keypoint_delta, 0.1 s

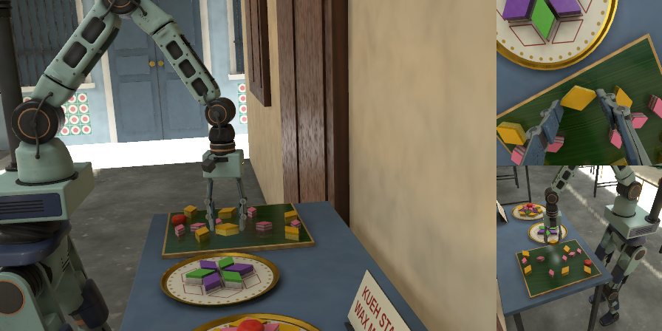R -77 454 1276, 0 100 -1, -99 0 14, 61. Base. Camera 524, -1 24 97, 100 5 0

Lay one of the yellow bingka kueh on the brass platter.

R490496460496500509503500490 B500500500
